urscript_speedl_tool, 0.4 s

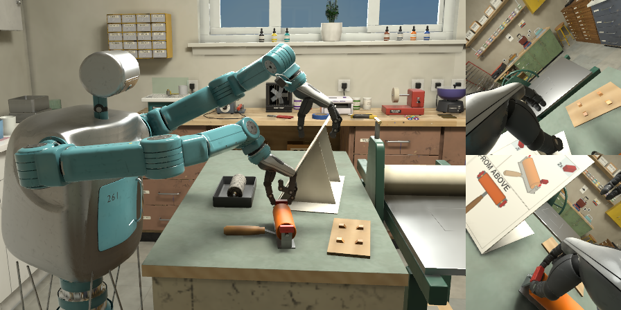R 129 444 1339, 1 100 0, 100 -1 0, 17, tips 16 25 124, 16 68 125, 7 44 63. L 225 256 1346, 0 100 0, -100 0 3, 68, tips 15 -5 125, 21 -88 126, 4 -88 126. Base. Camera 511, 0 23 97, 100 1 0

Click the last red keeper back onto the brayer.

speedl(in_tool([0.001, 0.002, 0.002, 0.00, 0.00, 0.00]), a=5) # right
rq_move(251) # right
set_thumb([0.000, 0.000, 0.000]) # right
set_index([0.000, 0.000, 0.000]) # right
set_middle([0.000, 0.000, 0.000]) # right
speedl(in_tool([0.000, 0.000, 0.000, 0.00, 0.00, 0.00]), a=5) # left
rq_move(74) # left
set_thumb([0.000, 0.000, 0.000]) # left
set_index([0.000, 0.000, 0.000]) # left
set_middle([0.000, 0.000, 0.000]) # left
set_base([0.000, 0.000, 0.000])
